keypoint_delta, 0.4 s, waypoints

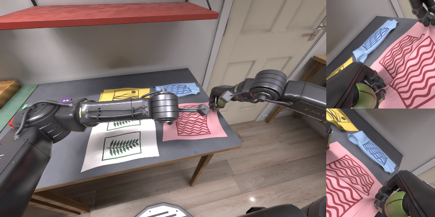R 210 380 381, -3 100 7, -34 -8 94, 0, tips 15 42 123, 18 57 126, 5 54 126, -13 48 122, -28 50 109. L 25 412 329, 2 100 2, -3 2 -100, 0, tips 16 -47 120, 21 -59 125, 4 -60 124, -13 -58 122, -27 -60 109. Base. Head -12 45. Camera 426, 0 71 71, 100 0 0

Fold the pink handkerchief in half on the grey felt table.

R500500500t504527487i502481492m500492496r500501500l500501500 L501501500499499499499499499t503481491i499516494m501504499r500503500l500502500 B500500500 E501500
